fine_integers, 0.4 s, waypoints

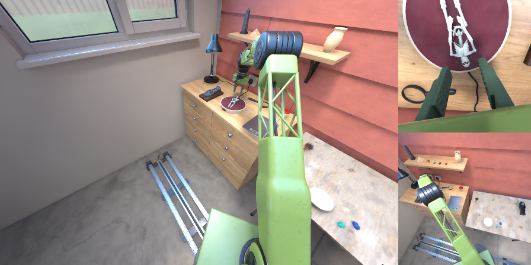R 1028 260 929, 0 1 -100, 24 97 1, 45. Base. Camera 15 222 1488, 64 23 -73, 34 -94 0
102816,26047,92869,3808,31158,86,4528,0,0,0

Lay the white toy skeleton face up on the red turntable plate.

97093,27163,98369,3807,31187,66,4529,-16,-30,-1
